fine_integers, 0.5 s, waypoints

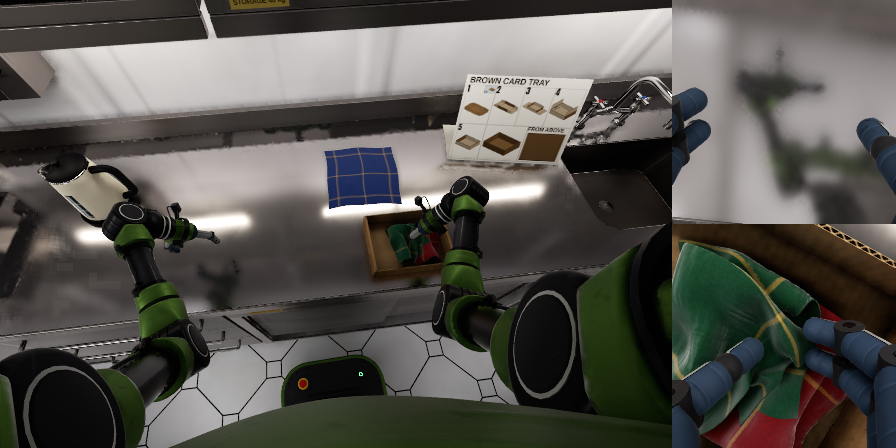R 514 -343 46, 23 8 -97, 49 -87 5, 27, tips 0 -23 145, 12 21 146, -12 21 147. L 550 352 92, 17 0 -99, 3 -100 0, 100, tips 0 59 146, 12 -58 147, -12 -58 147. Base. Camera 99 -10 927, 48 -7 -88, -15 -99 0
51383,-34343,4613,-30005,-7916,-3840,2675,0,-2253,14529,1152,2121,14613,-1151,2143,14674,54998,35245,9211,-31295,-420,-2698,9977,0,5911,14556,1152,-5786,14658,-1152,-5767,14655,0,0,0

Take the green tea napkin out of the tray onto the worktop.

51387,-34334,4599,-30006,-7911,-3844,836,0,-1320,14530,1152,1243,14690,-1152,1101,14682,55000,35247,9217,-31294,-421,-2699,10005,0,5936,14552,1152,-5821,14653,-1152,-5802,14650,-5,-2,0
